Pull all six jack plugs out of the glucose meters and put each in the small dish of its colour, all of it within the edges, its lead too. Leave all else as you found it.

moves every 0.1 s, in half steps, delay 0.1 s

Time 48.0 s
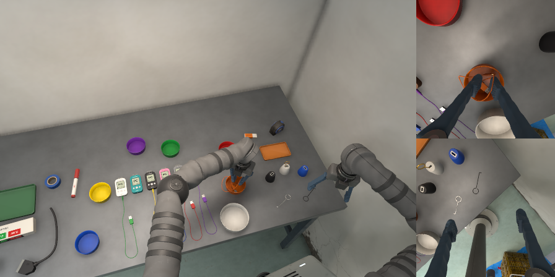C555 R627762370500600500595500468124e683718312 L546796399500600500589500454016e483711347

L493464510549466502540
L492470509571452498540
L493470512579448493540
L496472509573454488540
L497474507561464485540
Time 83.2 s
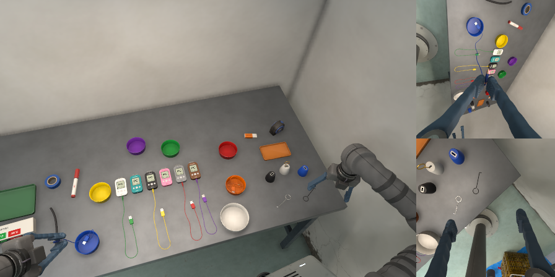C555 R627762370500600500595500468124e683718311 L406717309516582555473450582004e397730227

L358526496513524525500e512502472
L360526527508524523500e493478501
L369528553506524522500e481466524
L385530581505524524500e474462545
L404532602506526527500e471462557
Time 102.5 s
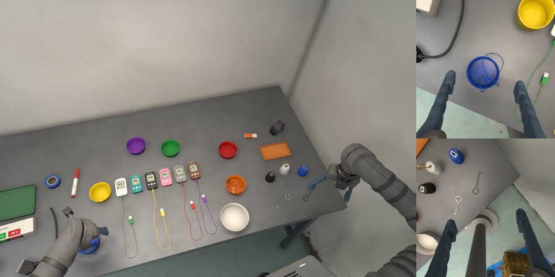C555 R627762370500600500595500468124e683718312 L401788333482597516592511538103e391712245

L501524574468592484500
L500520567475584483500
L501516555480568485500e506478592
L500510535489544489500
hold
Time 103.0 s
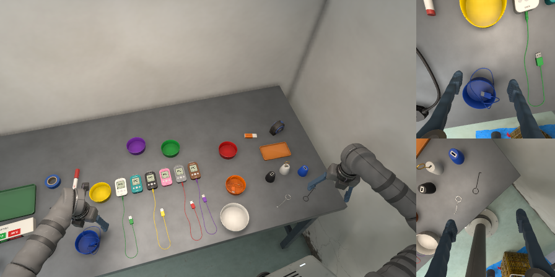C555 R627762370500600500595500468124e682718312 L401793346498600502598502481096e390708264

hold
L500500500
hold
hold
L483510499500502500460
L470518498500502500460
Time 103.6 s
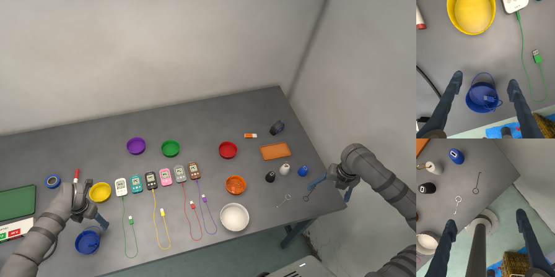C555 R627762370500600500595500468124e683718312 L401793348500600500596500472096e391707268

L470518498500502500460
L480514500
L483530499499502502460
L478552499499502502460
L481562498500502500461
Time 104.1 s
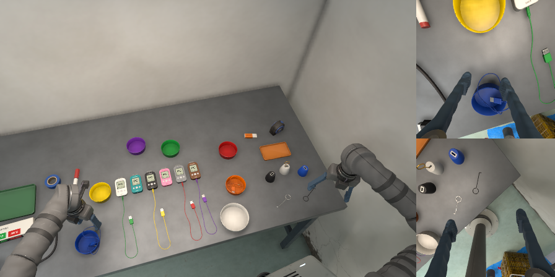C555 R627762370500600500595500468124e683718312 L396797348500600500596500471056e391708268

L487556499500500500460
L496534500502500501473
hold
L500504500
L500498500
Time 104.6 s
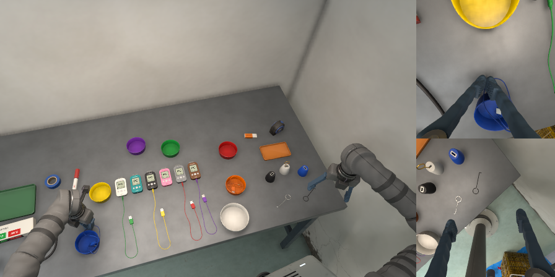C555 R627762370500600500595500468124e683718312 L393807348500600500595500470000e391709271

L500482500
L502460501
L507434499
L516422494
L521428476
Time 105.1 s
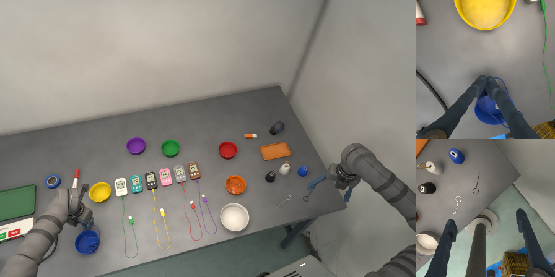C555 R627762370500600500595500468124e683718312 L394801348500600500595500470000e391709269

L523450456
L511482433
L499510421
L489536419
L490552426
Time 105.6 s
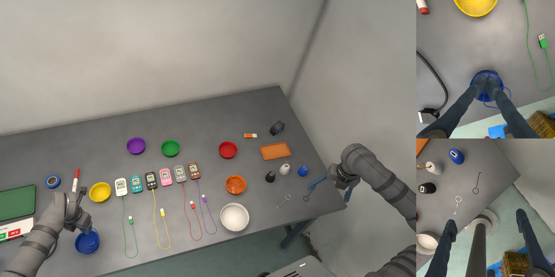C555 R627762370500600500595500468124e683718312 L397793336499600501595501470000e390710253

L494558447
L498556469498500499516
L500538485
L501520494
hold
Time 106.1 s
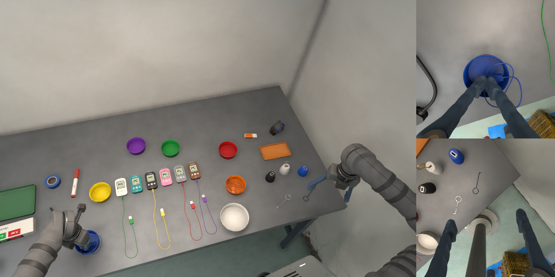C555 R627762370500600500595500468124e683718312 L396803328500600500595500470000e390712249

L500502500
hold
L500500500
L500492500
L500480500
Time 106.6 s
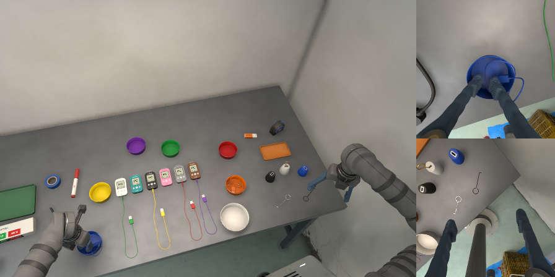C555 R627762370500600500595500468124e683718312 L396804327500600499595500470016e390712249

L499466502
L500456500
L500450500
L499446497504500500540e502510475
L495440491523500501540
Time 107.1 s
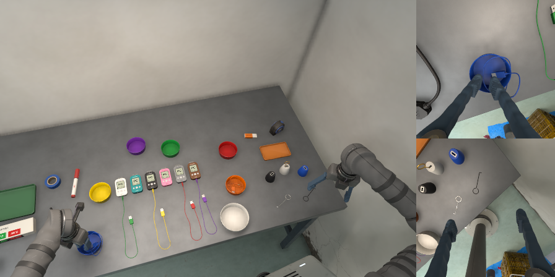C555 R627762370500600500595500468124e683718312 L396796327500600500595500470016e391712245

L490438483541500505540
L493454482539500506540
L496476489523500503540
L498492499508500501540
L499500502501500498540
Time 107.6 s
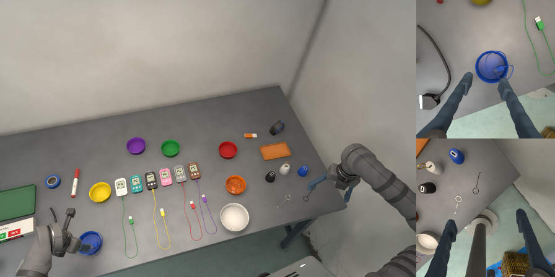C555 R627762370500600500595500468124e683718312 L394786325497598520595509471056e395718228

L500500500500500500540
L500500500500500500540
L500500500500500500540
L498500499500500500528
hold
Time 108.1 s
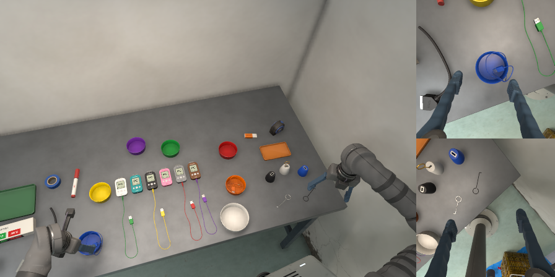C555 R627762370500600500595500468124e683718312 L394786325497598521595509471098e395718228

hold
hold
L513506495496476494460
L525510487491452490460e497504512
L539514480487426486460e494504519
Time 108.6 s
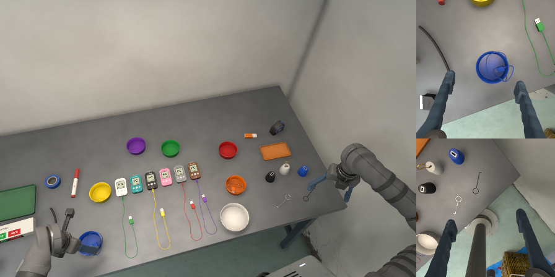C555 R627762370500600500595500468124e683718312 L395787324498598520597507477124e395718229

L547514477482410486460e493502525
L551514476480402485462e491496531
L551514476481400490500e491494531
L544514478482410492500e492494529
L536512481485428496500
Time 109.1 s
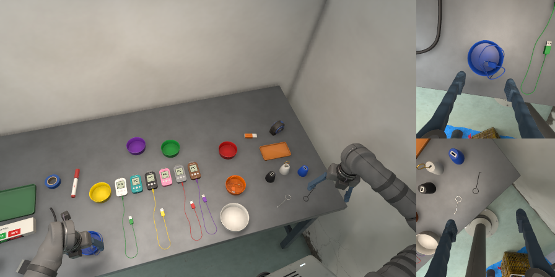C555 R627762370500600500595500468124e683718312 L404789320499600507594498535084e393718233

L523508488491454496500
hold
L503500497498492499500
hold
hold
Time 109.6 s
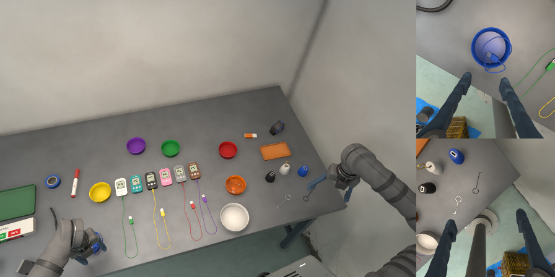C555 R627762370500600500595500468124e683718312 L409791318500600500576500564060e393717236

hold
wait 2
L500510500500502500460
L500520500500502500460
L500536500500502500460
L499546502500502500500
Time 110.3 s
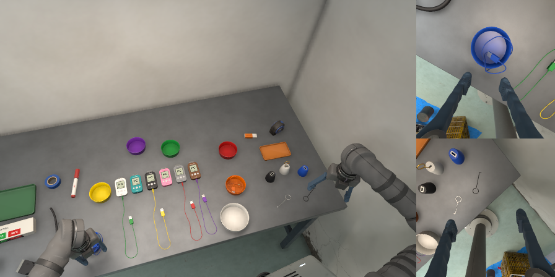C555 R627762370500600500595500468124e683718312 L409793318500600500577500564058e393717236

L498552499500502500466
L497552501e496488514
L498546499502502501500e497486512
L500536500502502501480e497488512
L500522500
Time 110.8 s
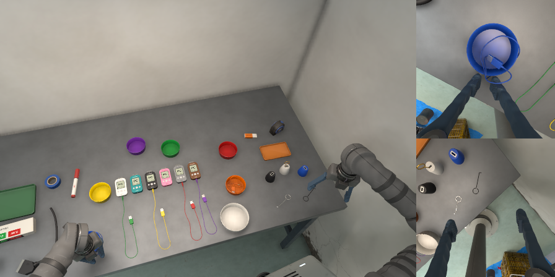C555 R627762370500600500595500468124e683718312 L408804318500600500578501563006e392715240

hold
hold
L500496500
L501480503
L504458506
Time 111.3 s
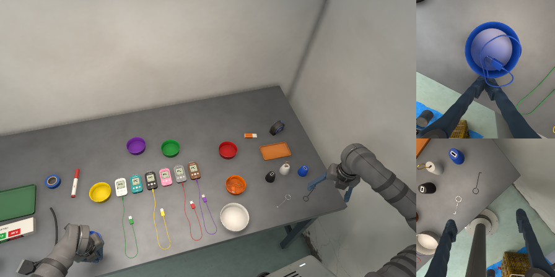C555 R627762370500600500595500468124e683718312 L409804318500600500578500563000e392714240

L504432511
L504416515
L494408524
L487410531
L481422533498500499500
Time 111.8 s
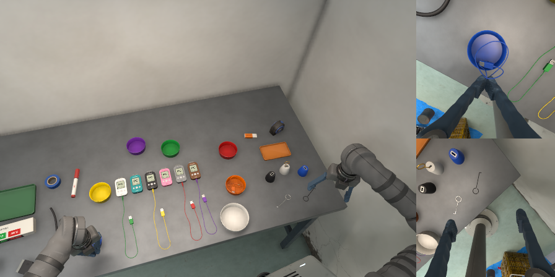C555 R627762370500600500595500468124e683718312 L409790321499600501578500563000e392714239

L483438530
L487462520
hold
hold
hold
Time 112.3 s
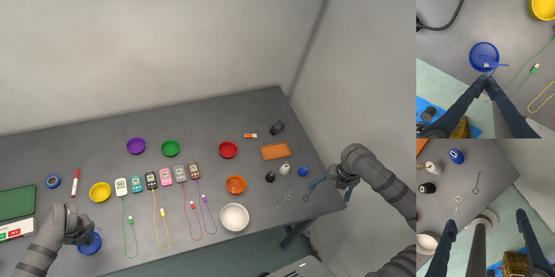C555 R627762370500600500595500468124e683718312 L406779325500600500578500563000e391712243

hold
hold
hold
hold
hold
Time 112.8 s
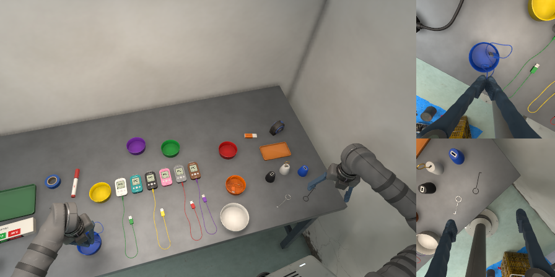C555 R627762370500600500595500468124e683718312 L406779325500600500578500563000e391712243

hold
hold
hold
hold
hold
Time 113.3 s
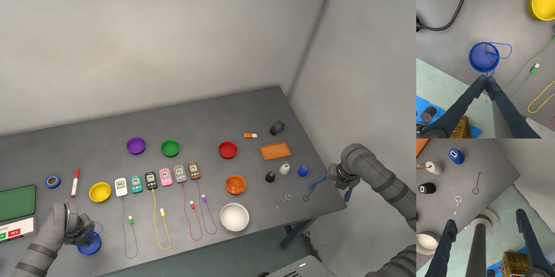C555 R627762370500600500595500468124e683718312 L406779325500600500578500563000e391712243

hold
hold
hold
hold
hold
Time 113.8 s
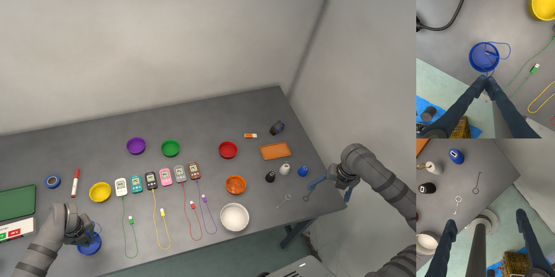C555 R627762370500600500595500468124e683718312 L406779325500600500578500563000e391712243

hold
hold
hold
hold
L498500499
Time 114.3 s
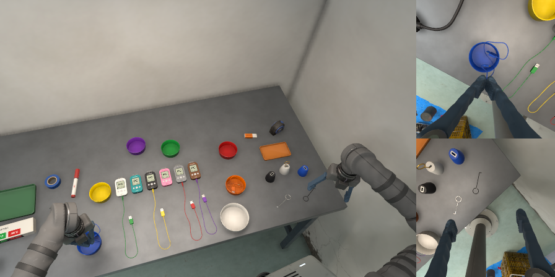C555 R627762370500600500595500468124e683718312 L406779325500600500578500563000e391712243

L488506502
L476512505
L466524507
L461536509
L467546510
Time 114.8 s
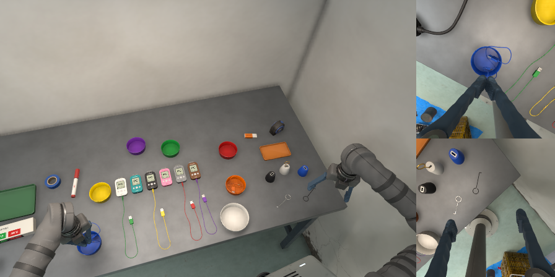C555 R627762370500600500595500468124e683718312 L402782326500600500578500563000e391712244

L474554511
L483560508
L488562508
L492562508
L495562507
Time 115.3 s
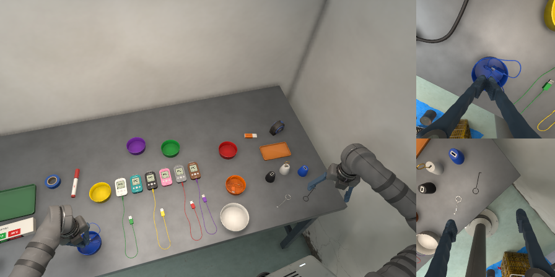C555 R627762370500600500595500468124e683718312 L397795328500600499578500563000e390711248

L497554507
L498544506502500501516
L498528504
hold
hold
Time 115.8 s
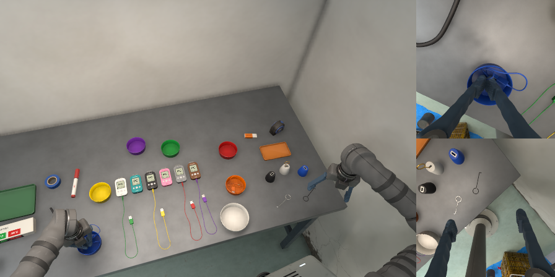C555 R627762370500600500595500468124e683718312 L396804329500600500578500563002e390711251

hold
hold
L500498500
L500492500
L500480500
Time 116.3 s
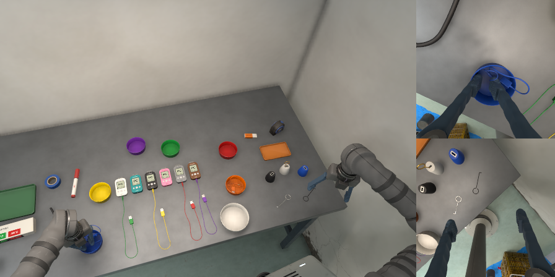C555 R627762370500600500595500468124e683718312 L396804329499600500578500563016e390711250

L500466500
L500456500
L499450502
L503448499500500500540
L517450492507500509540e504512465
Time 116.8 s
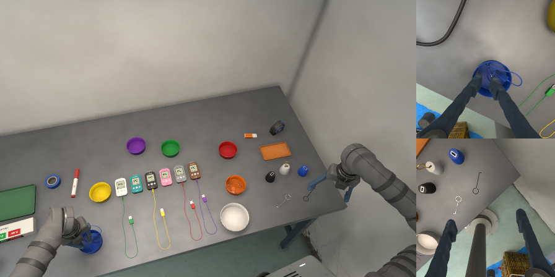C555 R627762370500600500595500468124e683718312 L396795329499600501578500563016e390711248

L529454482516500520540e507518444
L538460482522500525540
L534468482521500522540
L522480490513500514540
L511490494506500507540
